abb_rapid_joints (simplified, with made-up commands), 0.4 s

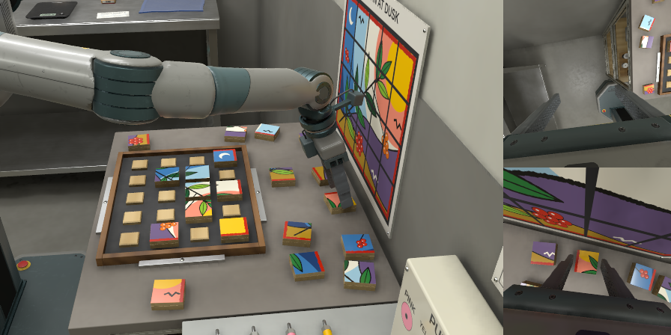R joints 89 32 -104 61 -92 59 -154, 842 -299 38, 32 4 -95, 11 -99 0, 64. L joints 101 57 -73 109 -75 113 -124, 527 342 311, 0 0 -100, 0 -100 0, 128. Torso joints 677. Base. Camera 569 -1169 673, 8 84 -54, 100 -10 0
T_ROB_R: MoveAbsJ [89.2,31.9,-104.2,61.2,-91.6,59.3,-154.3], v10, fine, tool0;
T_ROB_R: g_MoveTo 64.2;
T_ROB_L: MoveAbsJ [101.4,56.5,-72.7,108.7,-74.6,112.8,-123.7], v10, fine, tool0;
T_ROB_L: g_MoveTo 128.0;
Set_torso [676.9];
Set_base [0.0,0.0,0.0];

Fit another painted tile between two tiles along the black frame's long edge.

T_ROB_R: MoveAbsJ [87.6,31.4,-104.3,60.2,-92.1,58.0,-154.5], v50, fine, tool0;
T_ROB_R: g_MoveTo 48.7;
